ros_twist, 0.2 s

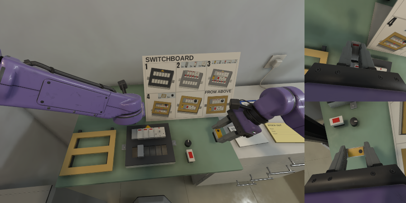R 351 -271 96, 1 50 -87, 100 0 0, 44. L 460 57 108, 55 4 -83, 7 -100 0, 22. Base. Camera 128 -5 555, 65 -4 -76, -6 -100 0

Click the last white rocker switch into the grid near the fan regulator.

right_twist: {linear: {x: 0.000, y: 0.000, z: 0.000}, angular: {x: 0.00, y: 0.00, z: 0.00}}
right_gripper: {position: 0.034}
left_twist: {linear: {x: -0.167, y: -0.154, z: 0.000}, angular: {x: 0.01, y: -0.01, z: -0.05}}
left_gripper: {position: 0.001}
cmd_vel: {linear: {x: 0.000, y: 0.000}, angular: {z: 0.00}}
